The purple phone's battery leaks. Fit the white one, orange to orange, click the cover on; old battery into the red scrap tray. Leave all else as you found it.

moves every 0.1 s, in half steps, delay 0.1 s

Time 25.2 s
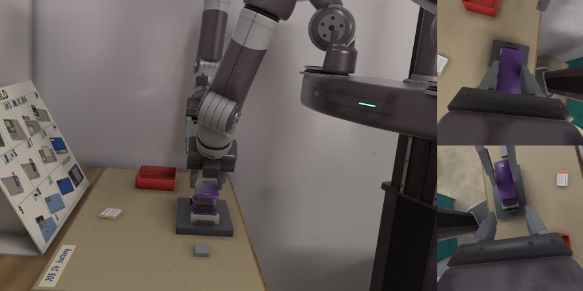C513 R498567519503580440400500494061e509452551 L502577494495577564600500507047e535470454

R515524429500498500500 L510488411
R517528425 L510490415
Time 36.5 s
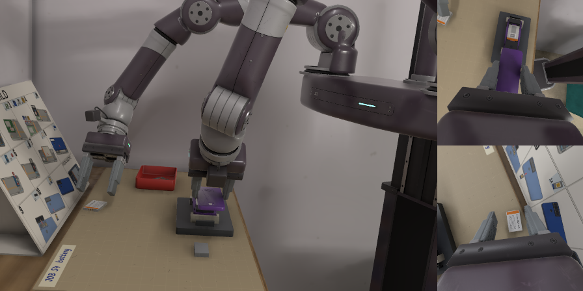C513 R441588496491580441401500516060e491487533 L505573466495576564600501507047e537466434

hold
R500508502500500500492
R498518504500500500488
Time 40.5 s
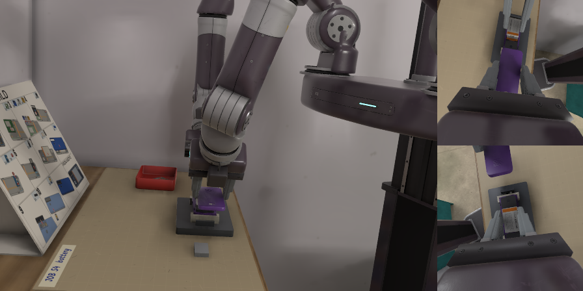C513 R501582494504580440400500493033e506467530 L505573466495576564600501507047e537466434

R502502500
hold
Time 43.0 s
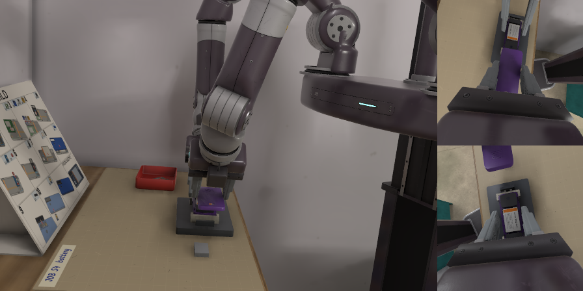C513 R501584495504580440400500493048e506468531 L505573466495576564600501507047e537466435

R500456554 L497504550
R497464576 L497508566
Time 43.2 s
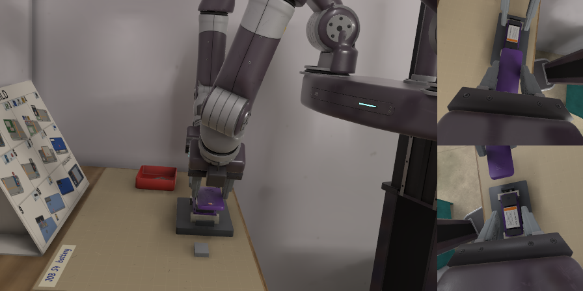C513 R501578498503580440400499493048e507463533 L504574469495577564600500507047e537467437

R496470586502498500500 L494512583500500500500
R496472582 L494514591
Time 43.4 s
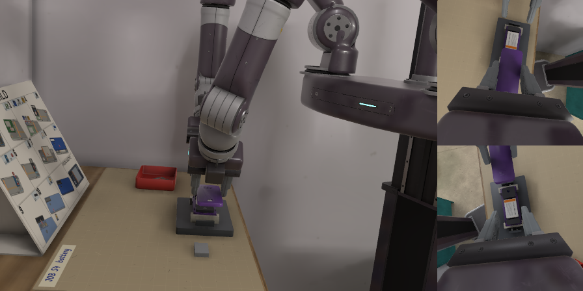C513 R500574506503580440400499493048e508459540 L504575476495577563600500507047e536467442

R497476570 L496514586500500500500
R498480556 L495514577
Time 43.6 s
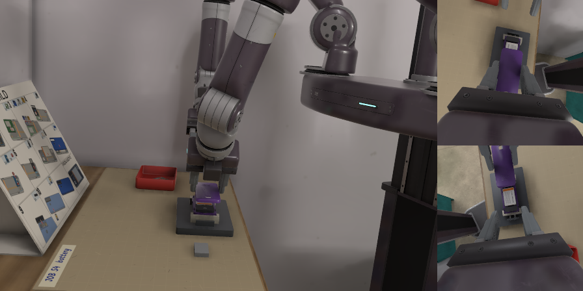C513 R499571515503580441400499493048e509456548 L503577486496577563600500507047e535469449

R499486540 L498520552
R500490526 L500526528500500500500
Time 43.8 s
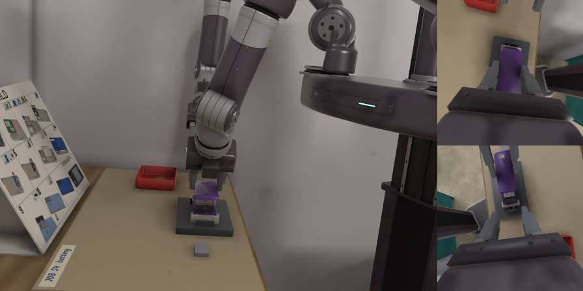C513 R499569520503580441400499493048e510454553 L502578493496578563600500507047e535471455

R503494512 L501526510
L502520502
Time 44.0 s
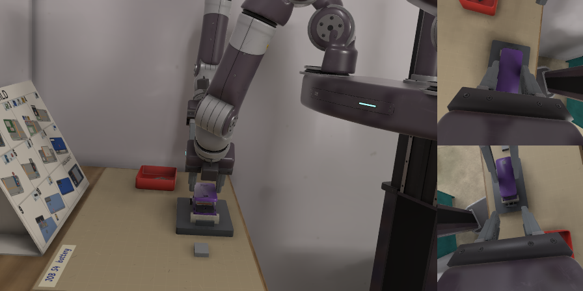C513 R499568525504581441400499493048e510453555 L502582498496578563600499506047e534474458

L502510500
hold
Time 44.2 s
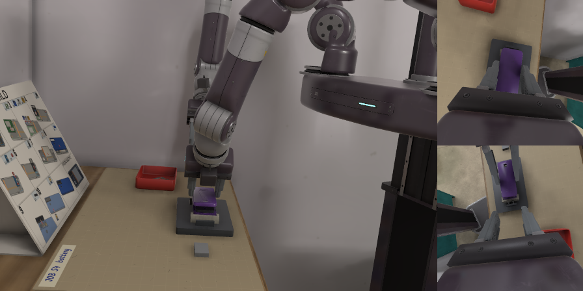C513 R499568525504581441400499493048e511453555 L502584499496578563600499506047e534476458

hold
hold
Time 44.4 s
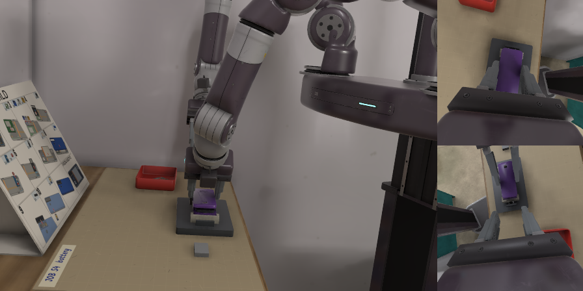C513 R499568525504581441400499493048e511453555 L502585499496578563600499507047e534477458

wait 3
L504504498504500500500
L504508496506500500500
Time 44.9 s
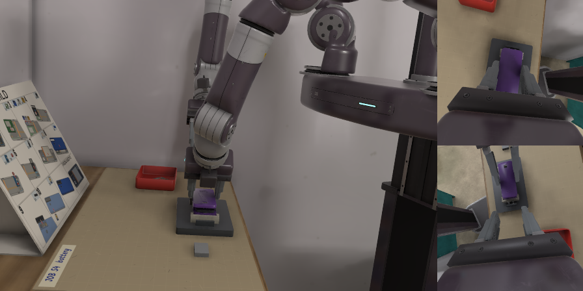C513 R499568525504581441400499493048e510453555 L502585499496577563600500507047e534477458

L502510496506500500500
L502510498
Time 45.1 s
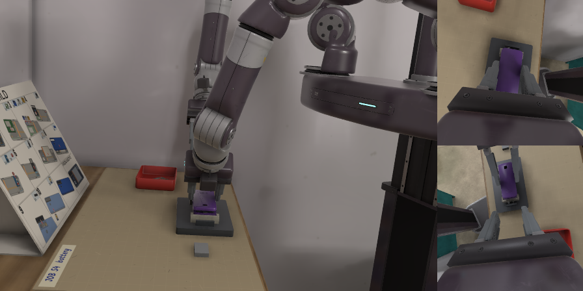C513 R499568525504581441400499493048e510453555 L502586498497576565600499506047e533479457

L502510498
L502514498
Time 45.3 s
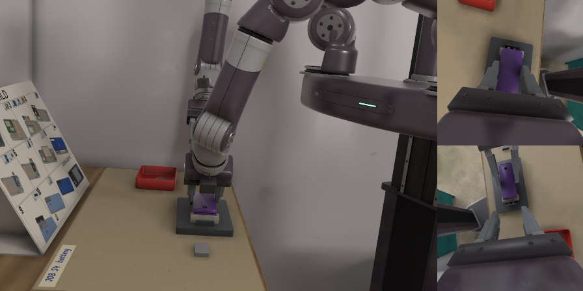C513 R499568525504581441400499493048e510453555 L502587498497575566600499506047e533480457

L502518498
L500520498
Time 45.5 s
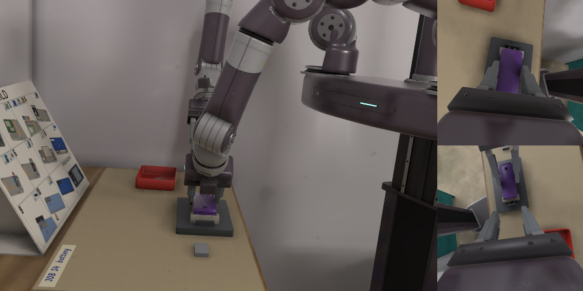C513 R499568525504581441400499493048e510453555 L502587498496575566600499507047e533481457

L500520498
R498500498
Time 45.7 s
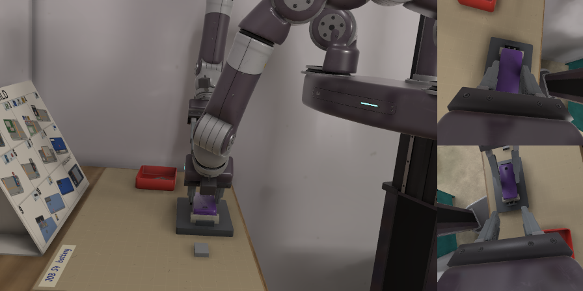C513 R499568525504581441400499493048e510453555 L502587498496574567600499506047e533481456

hold
hold
L502510498498500500500
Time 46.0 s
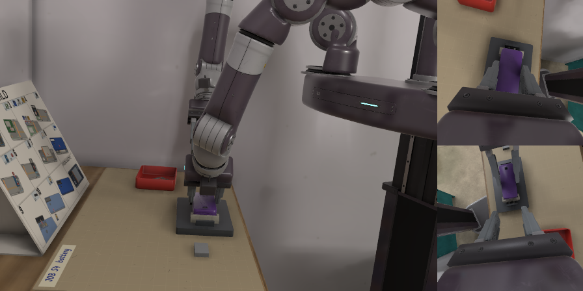C513 R499568525504581441400499493048e510454555 L502587498497574567600499506047e533482456

L502502498500500500516
L504500498
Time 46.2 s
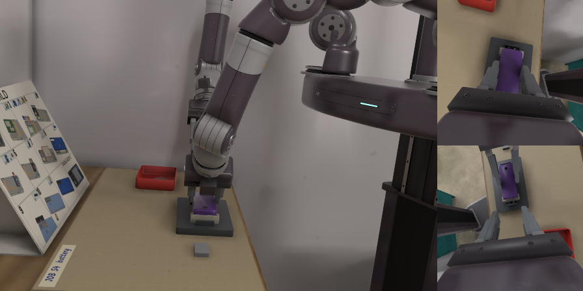C513 R499568526504581441400499493048e510454555 L502587498497574567600499506047e533481456

hold
R504496500500500500500
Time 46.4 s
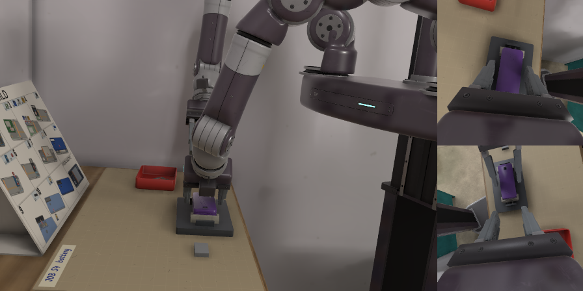C513 R498568525504581441400500493048e510453555 L502588498497574567600498506063e533482456

L504494500
L502482500
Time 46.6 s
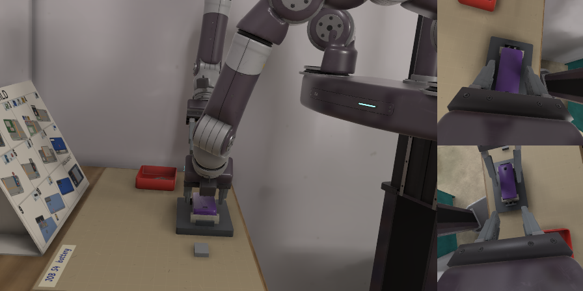C513 R498568525504581441400500493048e510453555 L502587498497574567600499506063e533481456

R502500498 L502466498
L503452486500498502500
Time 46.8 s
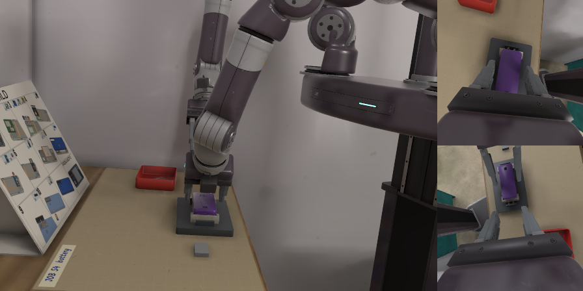C513 R498568525504581441400500493048e510453555 L502585498497574567600499506063e533480456

L506444468500494500500
L506444441500488500500
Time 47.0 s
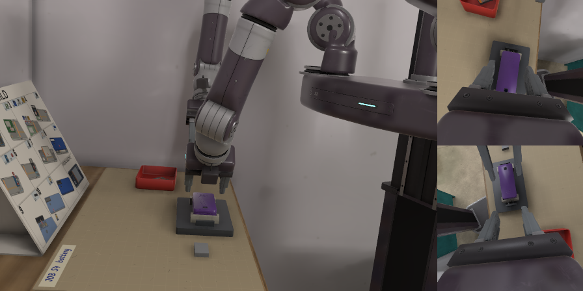C513 R498568525504581441400500493048e510453555 L502579496495574567600499508063e534475455

L507452423500486500500
L507462423500486500500
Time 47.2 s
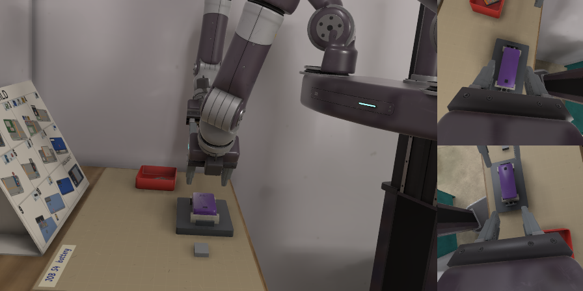C513 R499568525504581441400500492048e510453555 L502573489491574566599500513063e536469451

L506470435500488500500
L505478454500492500500
